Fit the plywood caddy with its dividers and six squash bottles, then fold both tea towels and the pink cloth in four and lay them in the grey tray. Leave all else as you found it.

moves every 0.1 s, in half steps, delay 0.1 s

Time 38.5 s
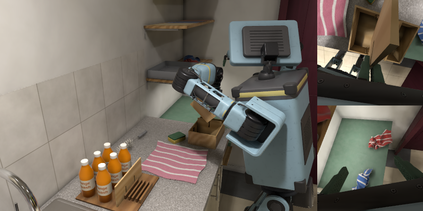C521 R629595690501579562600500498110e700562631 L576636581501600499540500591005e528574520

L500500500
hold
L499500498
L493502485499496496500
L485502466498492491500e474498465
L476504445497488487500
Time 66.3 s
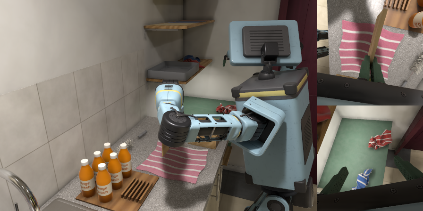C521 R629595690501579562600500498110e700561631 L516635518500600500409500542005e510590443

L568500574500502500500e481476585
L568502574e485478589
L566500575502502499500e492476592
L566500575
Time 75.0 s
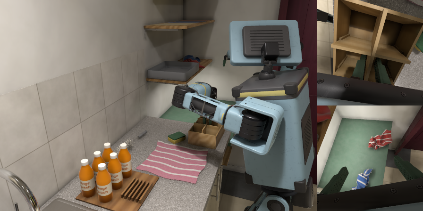C521 R629595690501579562600500498110e700561631 L571667590500600500410500544022e527596527

L500482500
L500462500
L501444502500502500500
L503438500500506500504
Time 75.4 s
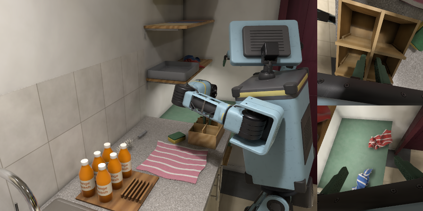C521 R629595690501579562600500498110e700561631 L571660590500600500410500544022e527593527

L503450497500516500500
L505470496500528500503
L506480495499532498500
L507482496499532498503
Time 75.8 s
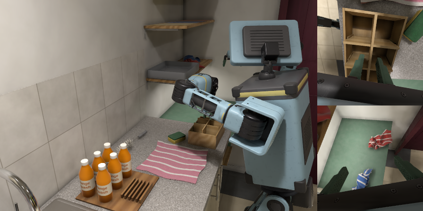C521 R629595690501579562600500498110e700561631 L572651589500600500419500559028e527589526

L507484496500532500500
L507484496500532500503
L506484495500532500500
L505484496500534500503
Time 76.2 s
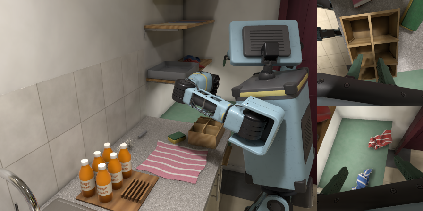C521 R629595690501579562600500498110e700561631 L574648588501600500436500577034e527588526

L505484496500534500500
L506484495500532500503
L506484495498532501500
L507484496498532501503
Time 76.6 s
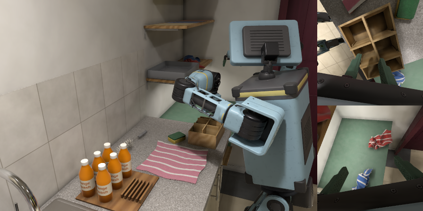C521 R629595690501579562600500498110e700561631 L575644587500600500457500590040e528587526

L507484496500532500500
L506484495500532500500
L505484496500532500500
L506484498500532500505
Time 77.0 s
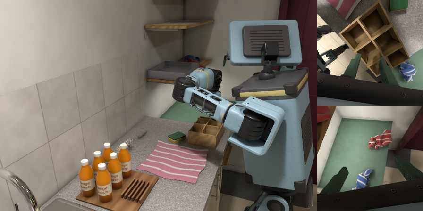C521 R629595690501579562600500498110e700561631 L576641586500600500480500598043e528586526

L507484496500532500500
L506484495500532500503
L506484495500534500500
L505484496500532500500
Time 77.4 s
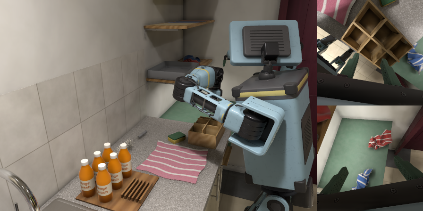C521 R629595690501579562600500498110e700561631 L577637586500600500505500600051e528586525

L505486496500528500500
L506488498500524500503
L504490499500518500500
L502494499500510500500
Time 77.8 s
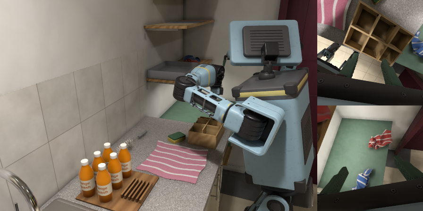C521 R629595690501579562600500498110e700561631 L578634585500600500523500597054e528585526

L502498499500504500500
L500500500
hold
hold
L486500489e490492488
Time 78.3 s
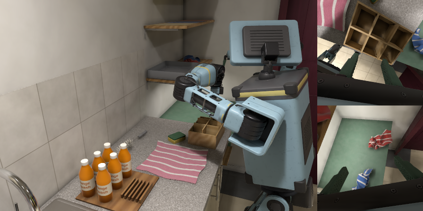C521 R629595690501579562600500498110e700561631 L578634585500600501524499597054e528585526

L470500476498500501500
L453498461
L441494450501500502500
L430496443501500502500
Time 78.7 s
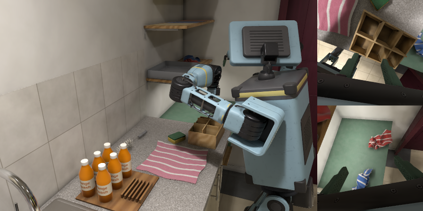C521 R629595690501579562600500498110e700562631 L569634577499600501524500597054e521584517

L428496440500500503500
L425496440500500503500
L425496440500500503500
L424496438500500503500
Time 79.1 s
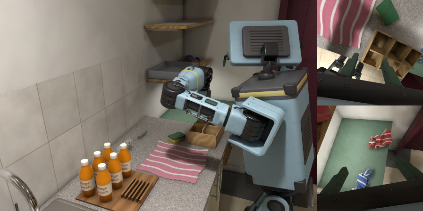C521 R629595690501579562600500498110e700562631 L553633565497600501525499597054e512586500

L425496437498500504500e475502415
L425496437500500503500e480502416
L425496440501500504500e484506417
L425500440e487512418
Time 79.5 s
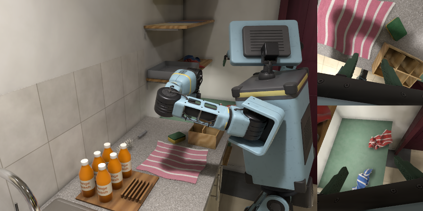C521 R629595690501579562600500498110e700562632 L536632552495600502525500597054e506587481

L425494440500500503500
L424496438500500503500
L424496438500500503500
L424496438501500504500
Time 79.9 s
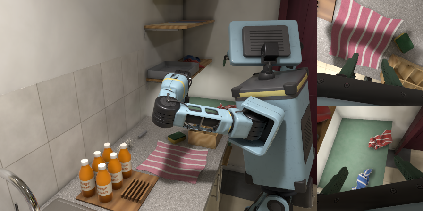C521 R629595690501579562600500498110e700562631 L520631539493600502525500597054e505590463

L425496440
L427496438500500503500
L427496438500500503500e514508437
L424496438501500504500e516506441
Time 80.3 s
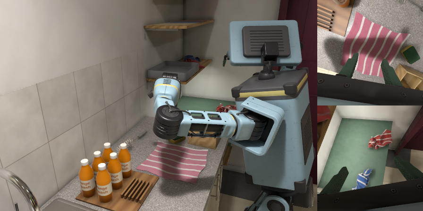C521 R629595690501579562600500498110e700562631 L504630526491600503525500597054e508593449

L424496438501500504500e517506448
L424496438
L425498440498500504500
L423504444499500506500
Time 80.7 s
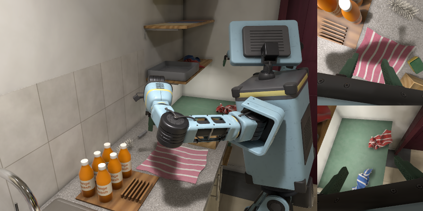C521 R629595690501579562600500498110e700562631 L487630513488599503525500597054e511595438

L418510450
L415520459501498504500
L415528469501498504500
L424530477501500504500
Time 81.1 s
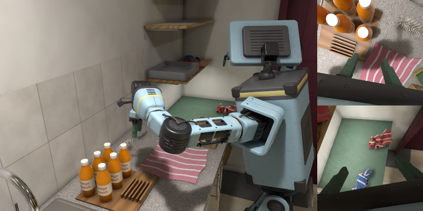C521 R629595690501579562600500498110e700562631 L469633504486599504525500597054e512598435

L438528484501500504500
L454520491501500504500
L469514494
L485506497
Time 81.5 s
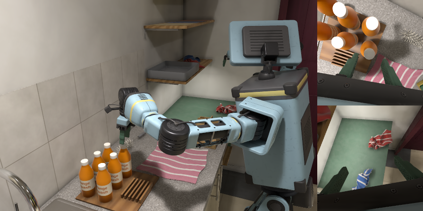C521 R629595690501579562600500498110e700562631 L458638501484599504525500597054e511599437

L494502499
hold
hold
L500506500
L500514500
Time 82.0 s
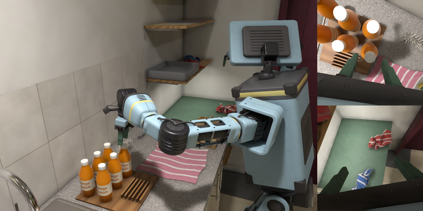C521 R629595690501579562600500498110e700562631 L457639501483599505525500597054e511600437

L500520500
L498524501e502500496
L498526501
L500524500
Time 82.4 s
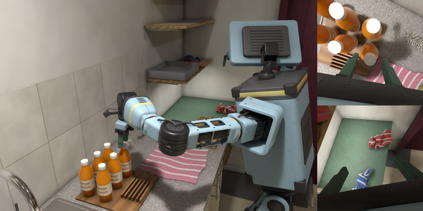C521 R629595690501579562600500498110e700562632 L457644501484599504525500597054e511600436

L500518500
L500514500
L500508500
hold
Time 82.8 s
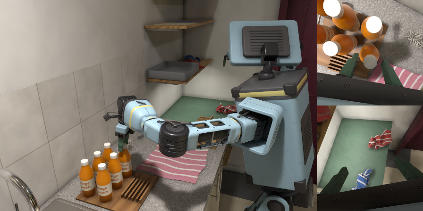C521 R629595690501579562600500498110e700562631 L457647501484599505525500597054e511601436

hold
L500500500498500501460
L500500500498500501460
L501500502500500500460
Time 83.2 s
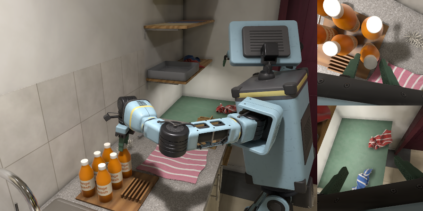C521 R629595690501579562600500498110e700562631 L457647501483598504525500597032e511601436

L501500502502500499468
hold
hold
L503482503
L508464504
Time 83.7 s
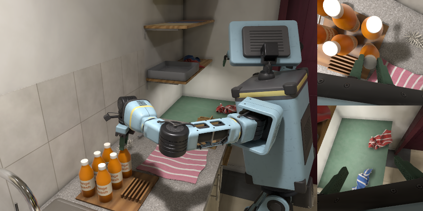C521 R629595690501579562600500498110e700562632 L457647501483599504525500597029e511601436

L527448511
L550442521
L568442527
L576446531
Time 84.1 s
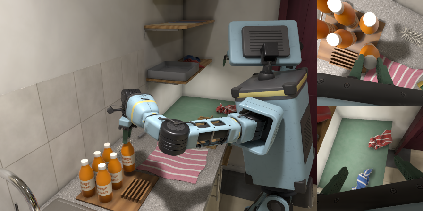C521 R629595690501579562600500498110e700562631 L465636504483599504525500597029e512598436

L579452536500502500500
L579456544500506500500
L577470553500514500500e493478523
L575480563500524500500
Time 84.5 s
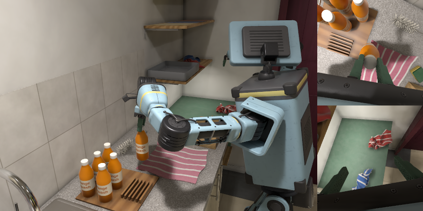C521 R629595690501579562600500498110e700562631 L482627512483598505528500596029e511594439

L574486569500528500500
L572490570500528500500
L572488570500528500500
L572488570500528500500
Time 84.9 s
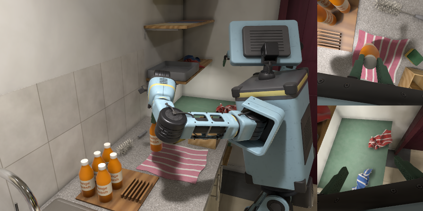C521 R629595690501579562600500498110e700561631 L498624527484598508547500588029e508591449

L572488570500528500500e491476562
L572488570500528500500
L572486570500528500500
L572488570502528499500
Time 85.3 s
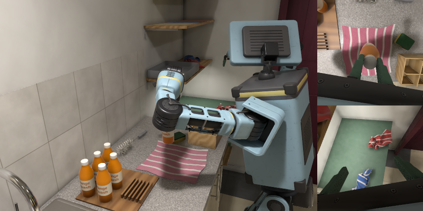C521 R629595690501579562600500498110e700561631 L514622541486599511564501577029e506587464

L571488568502528499500
L573488567500528500500
L574488569500528500500e512480581
L574488569500528500500e517478581
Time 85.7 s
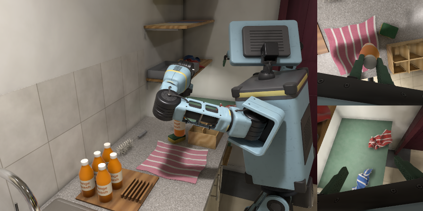C521 R629595690501579562600500498110e700561631 L530620556489599513579500562029e507584481

L571488568500528500500e520482579
L571488568501528502500e524486581
L571488571501528502500e530488581
L568492574500524500500e536490582
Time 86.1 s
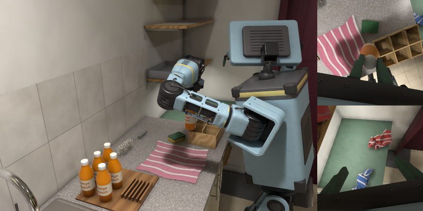C521 R629595690501579562600500498110e700562631 L546618571492599515590500544029e513581499

L559494579502514499500e540492581
L551500582e546494581
L547502586e552492579
L545500587501500502500
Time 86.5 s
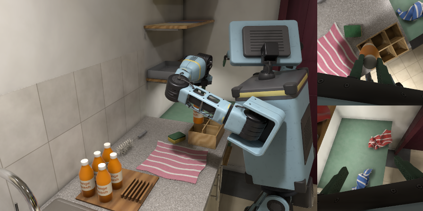C521 R629595690501579562600500498110e700562631 L558618588494599516593500536029e523579517

L544500588
L542498587
L538502578
L531504563
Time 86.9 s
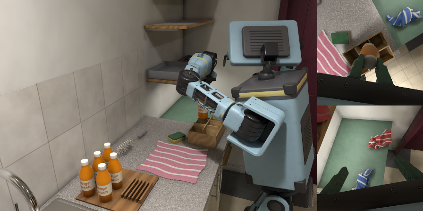C521 R629595690501579562600500498110e700562631 L568618606494599516594500535029e538579532

L520506540
L511510522
L503508510
hold
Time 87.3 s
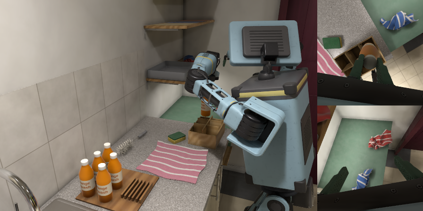C521 R629595690501579562600500498110e700562631 L572620614494598516594500535029e543580537

hold
hold
L499508498
L499522498
L500536500
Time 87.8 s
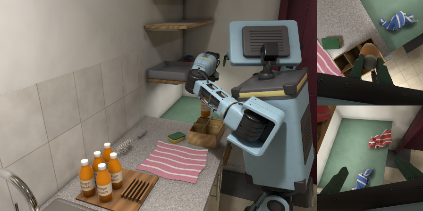C521 R629595690501579562600500498110e700562631 L572622615494598516593500536029e543582537

L500544500
L499552498
L499556498
L499558498
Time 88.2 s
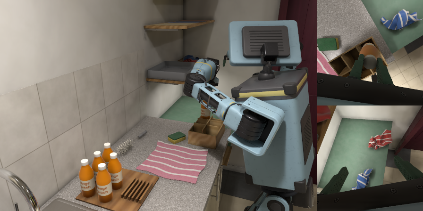C521 R629595690501579562600500498110e700562631 L572633615494598516593500536029e540587537

L500556500
L500548500
L500540500
L500530500
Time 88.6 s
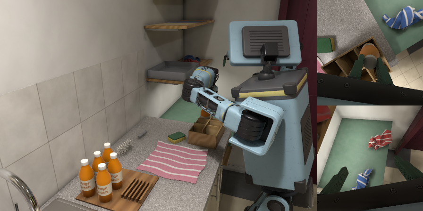C521 R629595690501579562600500498110e700562631 L572644615494598516593500536029e539593537

L500520500
L500508500
hold
hold
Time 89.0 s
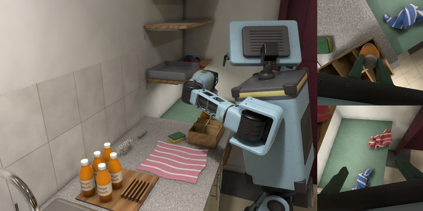C521 R629595690501579562600500498110e700562631 L572648615494598517593500536029e539594537

L499506498500500500517
hold
hold
hold
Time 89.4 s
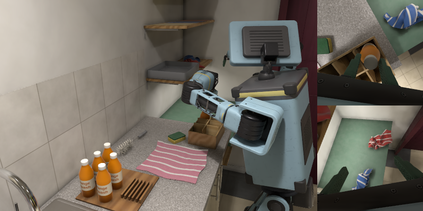C521 R629595690501579562600500498110e700562632 L572648615494598516593500536046e538594537

hold
hold
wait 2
L501480502
L500462497500500500503
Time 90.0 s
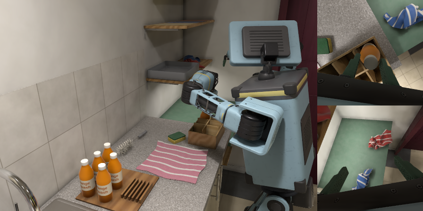C521 R629595690501579562600500498110e700562632 L572647615494598517593500536046e539594537

L490446485
L476440471
L461446452
L451460437
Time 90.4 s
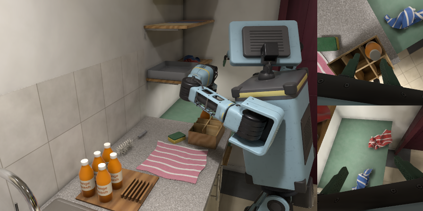C521 R629595690501579562600500498110e700562631 L567635609494598517593500536049e534588532

L443474427499494498500
L442486426499486498500
L439494426497482500500
L438498424498480501500
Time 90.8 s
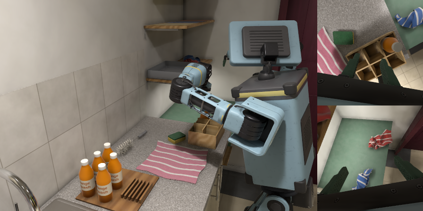C521 R629595690501579562600500498110e700562632 L555631593493598516590500543049e521586517

L438500424500480500500
L439500426499480498500e461496421
L439500426499480498500
L439498426500480500500
